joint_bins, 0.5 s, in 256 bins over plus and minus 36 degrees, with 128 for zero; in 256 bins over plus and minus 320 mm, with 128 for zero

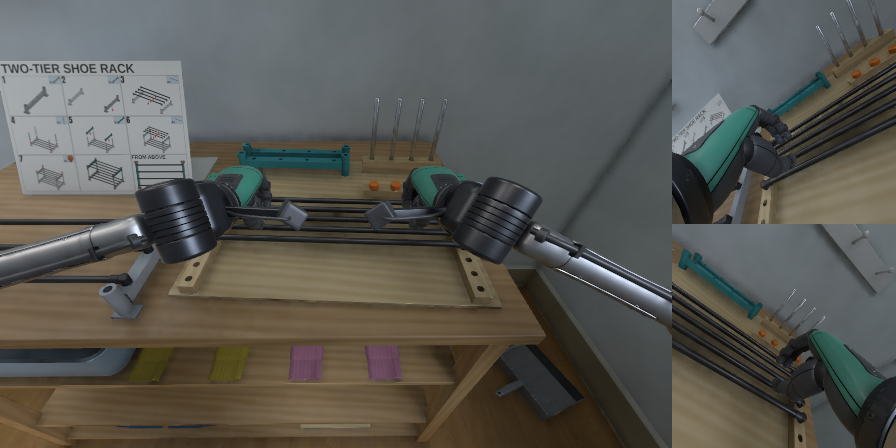R joints 64 49 -54 128 16 -80 63, 573 -131 102, 42 0 -91, 91 0 42, 23, tips 15 28 125, 23 66 126, 7 66 126, -10 40 66, -22 39 60. L joints 84 55 -75 128 22 -76 75, 572 130 102, 42 0 -91, -91 0 -42, 23, tips 15 -28 125, 23 -66 126, 7 -66 125, -10 -40 66, -21 -39 60. Torso joints 156. Base. Head 0 27. Camera 198 0 402, 75 0 -66, 0 -100 0

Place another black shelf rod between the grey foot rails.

107 125 115 125 95 133 146 33 128 130 128 128 126 128 128 125 128 128 128 128 128 128 128 106 131 118 120 101 152 135 37 128 126 128 128 130 128 128 130 128 128 128 128 128 128 128 128 128 128 128 128 128
